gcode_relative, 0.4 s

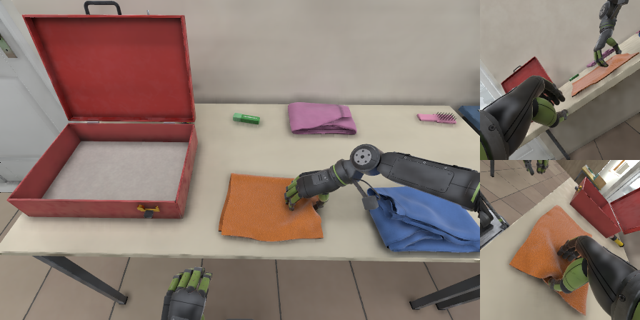R 453 -186 18, 1 6 -100, 2 100 6, 54, tips 15 12 124, 21 81 126, 4 81 126, -12 82 122, -27 84 109. L 240 78 43, 71 -13 -69, -68 11 -72, 18, tips 15 -31 124, 21 -63 125, 4 -63 125, -13 -64 122, -28 -66 109. Base. Head 0 48. Camera 99 0 613, 67 0 -74, 0 -100 0

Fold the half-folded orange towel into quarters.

T1 G91 G1 X0.5 Y2.7 Z-0.8 A0.7 B0.0 C-0.1 S31.7
T1 M100 (thumb) -0.8 5.2 0.0
T1 M100 (index) 0.0 -8.4 -0.8
T1 M100 (middle) 0.0 -8.1 -0.7
T1 M100 (ring) 0.0 -8.6 0.1
T1 M100 (little) 0.6 -6.4 0.0
T2 G91 G1 X0.0 Y0.0 Z0.0 A0.0 B0.0 C0.0 S17.9
